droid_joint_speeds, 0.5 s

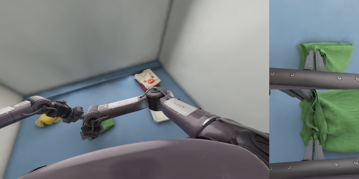R joints 59 -12 -98 83 -60 -39 148, 292 242 51, 15 35 -93, 41 -87 -26, 4. L joints 90 75 -123 108 -46 2 -37, 400 309 52, 8 -28 -96, 38 -88 29, 3. Torso joints 786. Base. Camera 128 -8 688, 59 -10 -80, -16 -99 0

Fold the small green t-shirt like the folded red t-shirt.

[0.00, 0.00, 0.01, -0.01, -0.01, 0.00, 0.00, 0.60, 0.00, 0.01, 0.00, 0.00, 0.01, 0.00, -0.01, 0.61, 0.000, 0.000, 0.000, 0.000]
